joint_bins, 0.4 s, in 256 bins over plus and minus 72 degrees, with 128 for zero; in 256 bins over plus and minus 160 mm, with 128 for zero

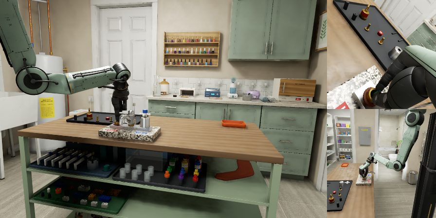R joints 37 8 95 34 -88 -66, 522 -176 910, 0 0 -100, 84 54 0, 0, tips 20 43 149, 22 67 150, 8 52 88, -13 48 78. Torso joints 786. Base. Camera -400 -786 1143, 92 35 -17, 36 -93 2

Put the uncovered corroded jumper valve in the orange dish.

128 128 135 127 123 134 0 128 130 128 128 127 128 128 128 125 128 128 125 128 128 128 128
